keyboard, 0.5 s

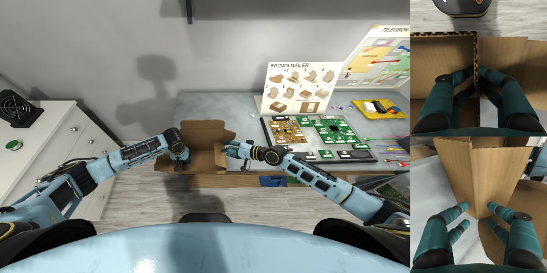R 107 588 319, -70 58 42, -64 -77 1, 30, tips 19 -24 132, 19 23 130, -19 24 131, -19 -24 131. L -116 648 289, 1 100 7, -100 0 3, 0, tips 18 5 131, 19 -10 131, -19 -7 131, -19 8 131. Base. Head 0 56. Camera 668, 0 83 56, 100 0 0

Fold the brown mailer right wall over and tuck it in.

R> a6 f2 i6 e5 l18 z3
